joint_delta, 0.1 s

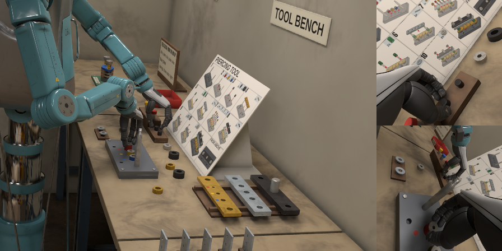R joints 20 24 -56 108 26 -61 1, 337 -15 875, 0 -1 -100, 54 84 -1, 21, tips 17 27 125, 24 64 125, 6 62 125. L joints 39 49 -77 105 12 -56 72, 433 220 861, 0 0 -100, -100 4 0, 21, tips 15 -28 124, 24 -64 125, 6 -65 125. Torso joints 430. Base. Camera 325 -1789 1520, 10 95 -31, 99 -7 12

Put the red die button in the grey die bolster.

R495521508534510489505506t500498500i500503500m500504500 L496496500492494506502493t500497500i500504500m500505500 B500500500
